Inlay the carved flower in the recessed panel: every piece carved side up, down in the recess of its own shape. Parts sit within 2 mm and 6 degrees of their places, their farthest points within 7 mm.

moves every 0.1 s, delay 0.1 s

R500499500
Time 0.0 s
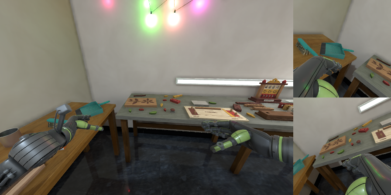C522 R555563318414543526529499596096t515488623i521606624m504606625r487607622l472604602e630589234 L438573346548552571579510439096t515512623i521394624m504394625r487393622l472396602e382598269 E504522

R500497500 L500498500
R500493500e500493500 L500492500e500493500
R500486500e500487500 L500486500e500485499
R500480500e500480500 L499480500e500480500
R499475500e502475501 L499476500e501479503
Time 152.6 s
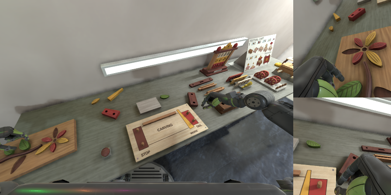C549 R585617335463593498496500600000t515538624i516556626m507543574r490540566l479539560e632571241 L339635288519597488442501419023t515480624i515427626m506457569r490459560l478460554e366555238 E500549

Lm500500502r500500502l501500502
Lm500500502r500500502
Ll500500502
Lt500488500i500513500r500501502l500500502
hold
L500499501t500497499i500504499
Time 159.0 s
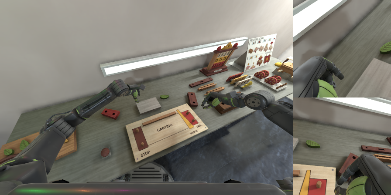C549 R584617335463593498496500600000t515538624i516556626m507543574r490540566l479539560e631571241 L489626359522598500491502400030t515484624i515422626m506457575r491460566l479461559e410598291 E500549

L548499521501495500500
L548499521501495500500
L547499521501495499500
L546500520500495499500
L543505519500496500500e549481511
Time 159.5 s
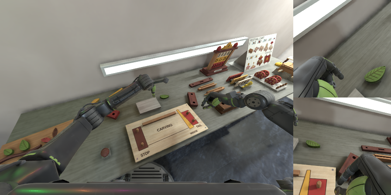C549 R584617335463593498496500600000t515538624i516556626m507543574r490540566l479539560e631570241 L516626371522598503500503400030t515484624i515422626m506457575r491460566l479461559e438595302 E500549

L537510516501497500500e540476510
L522515510501497499500e525482506
L509517505e512491502
L501511502e505497501
hold
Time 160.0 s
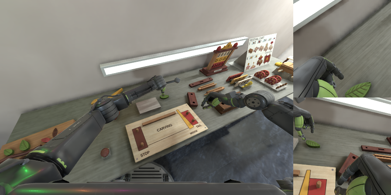C549 R584617335463593498496500600000t515538624i516556626m506543574r490540566l479539560e631570241 L530634378521598504505503400030t515484624i515422626m506457575r491460566l479461559e456586306 E500549

hold
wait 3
L498499499
L497498498
hold
hold
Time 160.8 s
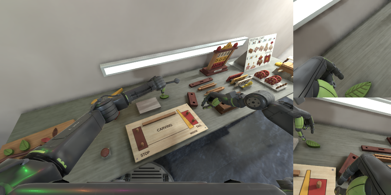C549 R584617335463593498496500600000t515538624i516556626m506543574r490540566l479539560e631570241 L529634378522597504505503400030t515484624i515422626m506457575r491460566l479461559e456586306 E500549

hold
L505504499e508497500
L511510499e515493501
L512515499501499501500e518493500
L509518500e517496497
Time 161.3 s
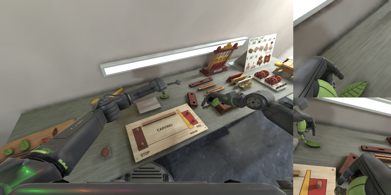C549 R584617335463593498496500600000t515538624i516556626m506543574r490540566l479539560e631570241 L533637378522598504505503400030t515484624i515422626m506457575r491460566l479461559e458585306 E500549

L505516500e512499496
L500512499e507499498
L498506499
hold
hold
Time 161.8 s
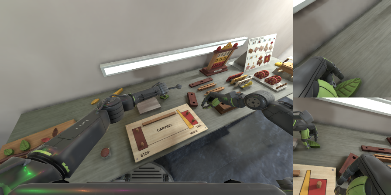C549 R584617335463593498496500600000t515538624i516556626m506543574r490540566l479539560e631570241 L534644378521598505506504400030t515484624i515422626m506457575r491460566l479461559e463584306 E500549

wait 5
Lt501494500i500506500
hold
Lt500495500i500506500
Lt500496500i500506500
Lt500496500i500506500
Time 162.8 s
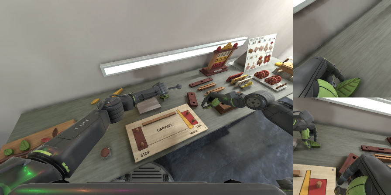C549 R584617335463593498496500600000t515538624i516556626m506543574r490540566l479539560e631570241 L534644378521598505506504400021t515479624i515429626m506457574r491460566l479461559e463584306 E500549

Lt500496500i500507500
Li500505499
Lt500491498i501510497m500500498r500500498l500500499
Lt501484496i502516495m500500497r500500497l501500497
Lt501482495i502517495m500500497
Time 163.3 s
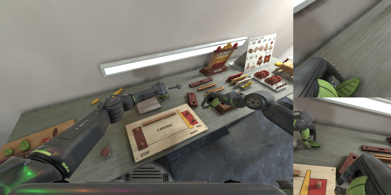C549 R584617335463593498496500600000t515538624i516556626m506543574r490540566l479539560e631570241 L534644378521598505506504400018t515477625i515433626m506457573r491460565l479461559e463584306 E500549

Lt502481495i503518495m500500497r500500497l501499497
Li503518495m500500497r500500497
Lm500500497l500500498
Lm500500497r499500497l500500498
hold
L500493499m500500497r500499497l500499498
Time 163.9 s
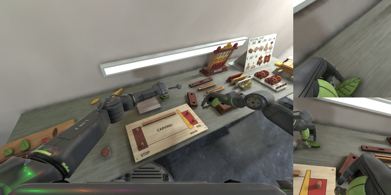C549 R584617335463593498496500600000t515538624i516556626m507543574r490540566l479539560e631570241 L534644378521598505506504400017t515476624i516433626m507456568r490460561l479460554e463584306 E500549

L500483499
L496472498500501499500m500500497r500499498l500499498e487486509
L488464495500502500500e475479513
L476464491500505500500e461483512
L464471487499508500500m500499499r500499499e449488508
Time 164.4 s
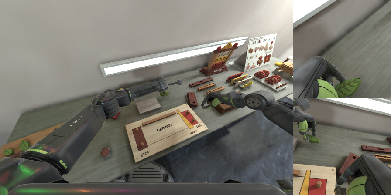C549 R584617335462593498496500600000t515538624i516556626m506543574r490540566l479539560e631570241 L532634377521598505504504400017t515476624i516433626m507456564r490459557l478459551e457578309 E500549

L454480484499510500500
L450488482499512500500
L448492481499512500500r499498499
L448494482499512499500
L449495482499512499500
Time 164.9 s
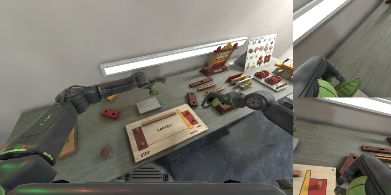C549 R584617335462593498496500600000t515538624i516556626m506543574r490540566l479539560e631570240 L509624369521598500486503401017t515476624i516433626m507455563r490458556l478458551e425575309 E500549

L449496482499512500500
L449496482499512500500
L449495482499512500500
L449495482500512500500
L450495482500512500500
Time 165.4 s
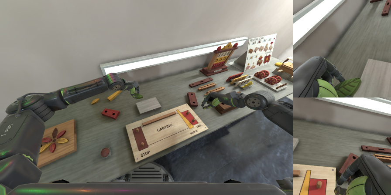C549 R584617335463593498496500600000t515538624i516556626m506543574r490540566l479539560e632570241 L481622359521598494464502407017t515476624i516433626m507455563r490457556l478458551e398573296 E500549

L450495482499512500500
L450495482499512500500
L449496482499511500500e474488469
L450496482499512501500
L450495482500512501500
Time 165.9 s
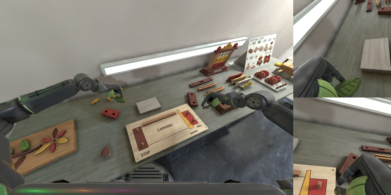C549 R584617335463593498496500600000t515538624i516556626m506543574r490540566l479539560e632570241 L454620349519597489445501417017t515476624i516433626m507455563r490457556l478458551e379567278 E500549

L450495482500512500500
L450495482499512500500
L451495482499512501500
L456496484500511501500
L464497487500509500500
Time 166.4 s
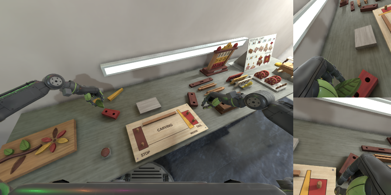C549 R584617335463593498496500600000t515538624i516556626m506543574r490540566l479539560e632570241 L426618340516597484428500431017t515476624i516433626m507455563r490457556l478458551e371564263 E500549

L476497491499506500500
L490498496
hold
hold
hold
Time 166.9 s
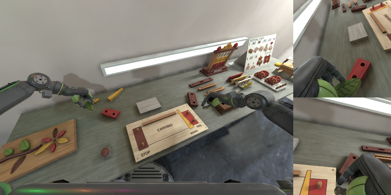C549 R584617335463593498496500600000t515538624i516556626m506543574r490540566l479539560e632571241 L415617336514597482422500438017t515476624i516433626m507455563r490457556l478458551e370563259 E500549

L500499499
L500500499
hold
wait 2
B499503500
B495513500
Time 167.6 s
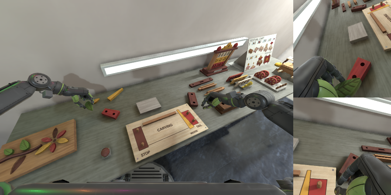C549 R584617335463593498496500600000t515538624i516556626m506543574r490540566l479539560e632570241 L415617336514597482422500438017t515476624i516433626m507455563r490457556l478458551e370563259 E500549

B490526500
B485538500
B481547500
B478553500
B478554500
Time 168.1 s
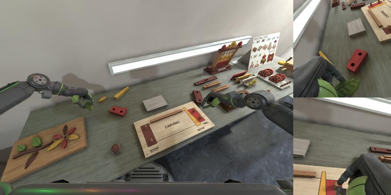C549 R584617335463593498496500600000t515538624i516556626m506543574r490540566l479539560e631570240 L414617335514597482422500438017t515476624i516433626m507455563r490457556l478458551e369562258 E500549

B479552500
B482546500
B485538500
B489526500
B495513500
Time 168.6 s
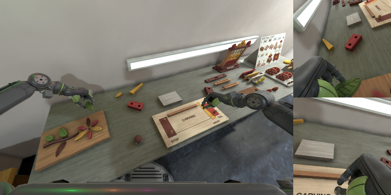C549 R585617335463593498496500600000t515538624i516556626m507543574r490540566l479539560e633571241 L416617336514597482422500438017t515476624i516433626m507455563r490457556l478458551e371563260 E500549

hold
hold
hold
hold
hold
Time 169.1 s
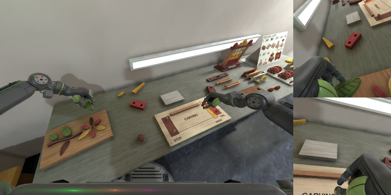C549 R584618335462593498496500600000t515538624i516556626m506543574r490540566l479539560e631570240 L415617336514597482422499438017t515476624i516433626m507455563r490457556l478458551e369563259 E500549

hold
hold
hold
L500499498
L497500492500503500500
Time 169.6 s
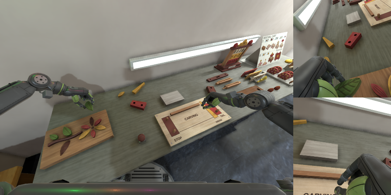C549 R584617335463593498496500600000t515538624i516556626m507543574r490540566l479539560e632571241 L415617336514597482422500438017t515476624i516433626m507455563r490457556l478458551e370563259 E500549

L493502484500507500500
L489504476501510500500
L487505469501513500500
L484505463500515500500
L482506459500516499500
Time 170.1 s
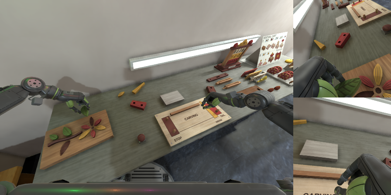C549 R584617335463593498496500600000t515538624i516556626m506543574r490540566l479539560e632570241 L411619326511598481413500450017t515476624i516433626m507455563r490457556l478458551e368561253 E500549

L482507458500517499500
L482507458500518500500
L482507458501518500500
L482507459501517500500
L483507461500516500500
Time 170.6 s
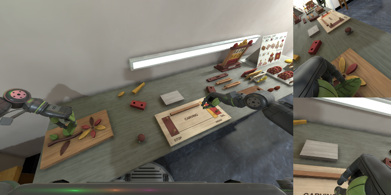C549 R585617335463593498496500600000t515538624i516556626m506543574r490540566l479539560e632571241 L400623303506598479402502480017t515476624i516433626m507455563r490457556l478458551e366555241 E500549

L485508465499515499500
L488512472499512499500
L491516480500508500500
L495516490500505500500
L499514497
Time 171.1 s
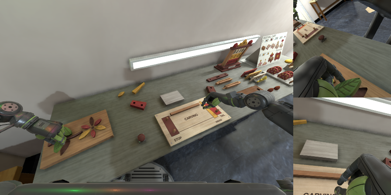C549 R585617335463593498496500600000t515538624i516556626m506543574r490540566l479539560e632571241 L392629286502598479400503505017t515476624i516433626m507455563r490457556l478458551e366551234 E500549

L500508500
hold
hold
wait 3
L501499501
hold
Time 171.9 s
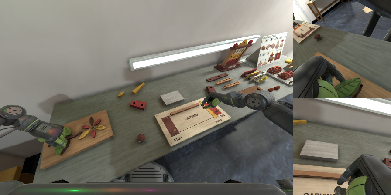C549 R585617335463593498496500600000t515538624i516556626m506543574r490540566l479539560e632571241 L392633285502598478400503507017t515476624i516433626m507455563r490457556l478458551e366552236 E500549

L501499501
hold
hold
L499505501500500501500
L499511502499501501500
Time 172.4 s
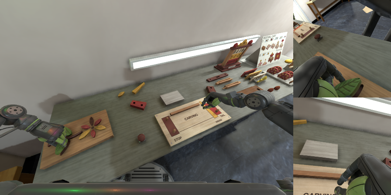C549 R585617335463593498496500600000t515538624i516556626m506543574r490540566l479539560e632571241 L392633285502598478400503507017t515476624i516433626m507455563r490457556l478458551e366552236 E500549

L499509501
L500504500t503482495
hold
hold
L500499500
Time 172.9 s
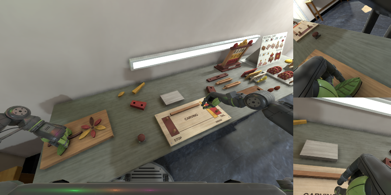C549 R585617335463593498496500600000t515538624i516556626m506543574r490540566l479539560e632571241 L392637286501597477400502508017t516476624i515433626m507455563r490457556l478458551e366554238 E500549

hold
L500500500
L500501500502502499500
L500502500503503499500
L500503499
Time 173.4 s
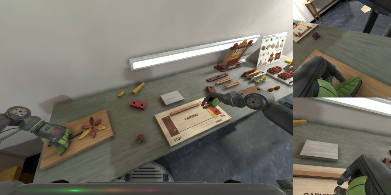C549 R585617335463593498496500600000t515538624i516556626m506543574r490540566l479539560e632571241 L392637286501598479401503510017t516476624i515433626m507455563r490457556l478458551e366554238 E500549

L501504499
L501504500
L500504500t500483496
hold
hold
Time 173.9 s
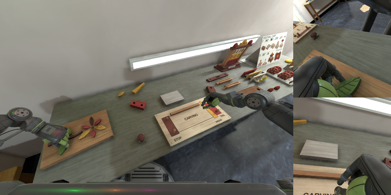C549 R584617335463593498496500600000t515538624i516556626m507543574r490540566l479539560e632571241 L392639286501598480401503510017t517476624i515433626m507455563r490457556l478458551e365555238 E500549

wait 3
Lt500487497i502514496
L500499500t500496499i500505499
L500498500t500501500i500499500
L500495500t500503500i500497500
L500490500t500504500i500496500
L501487499
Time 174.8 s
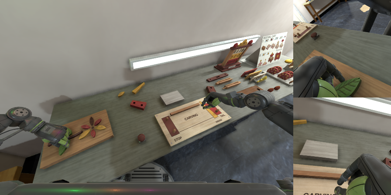C549 R585617335463593498496500600000t515538624i516556626m506543574r490540566l479539560e632571241 L392638286501598480401503510021t516478624i515430626m507455563r490457556l478458551e366554238 E500549

L501491499t500501500i500497500m500501503r500502502l500501502
Lt499499500m500501507r500501504l501503503
Lm500502507r501503504l501502505
Lm500500506r500501505l500501503
Lt500494500i500508499m500499505r500501507l500500505
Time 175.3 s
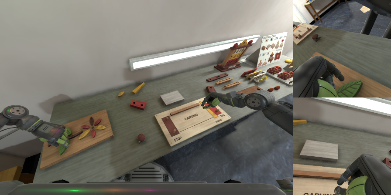C549 R585617335463593498496500600000t515538624i516556626m506543574r490540566l479539560e632571241 L392635286501598480401503510023t515479624i515427626m507457570r490459560l479461555e366553237 E500549

L500500501t499489500i500513499r500500505
L500500502499500500500t499489500i500511500
L500499502498500500500t500497499i500503499
L501499502t500498500i500502500
L501500502499500500500t501498499i501504499
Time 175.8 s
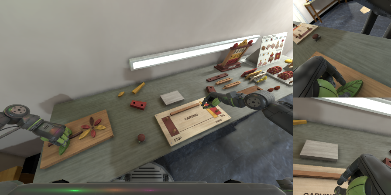C549 R585617335463593498496500600000t515538624i516556626m506543574r490540566l479539560e632571241 L392635286501598478401503510008t515469624i515438625m507456574r490460566l478461559e366554238 E500549

L500500502499500500500t501491498i502511498m500501497r500500498l500500498
L500500502499499500500t501500500i500501500m500501500r499500500l501500500
L500500501499499500500t500496499i500503499m500500499r500500499l501500500
L500501501499500500500t499502502i499494502m500500502r500500501l500500501
L501503500t500499500i500502500m499500500
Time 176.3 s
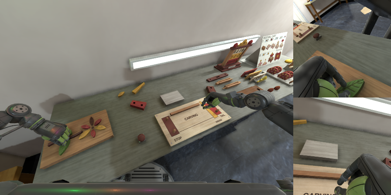C549 R585617335463593498496500600000t515538624i516556626m506543574r490540566l479539560e632571241 L392635287501597476400504509000t516465623i516444624m507457573r490460565l479461559e366555239 E500549

L501509499t500493498i501507498m500500497r500500498l500499498
L501514498t500502500i500497500m500500501r500500501l500500501
L502513498t499503501m500500502r500500501
L502512498t499504502i499491502l500500501
L501504498t499504502i499495502
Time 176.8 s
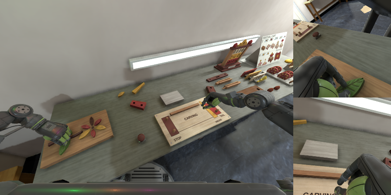C549 R584617336462593498496500600000t515538624i516556626m506543574r490540566l479539560e631571242 L392637288500597477400503509000t516465623i516443624m506457574r490460566l478461560e365556241 E500549

L500495499t499497500i500504499m500500498r500500499l501500499
L499487505t501490497i502513496m500500497r500500497l501500497
L500481510t500501500i500499500m500500501r500500501l500500501
L502487507i499494502m500500502r500500501
Lt499506502l500500502
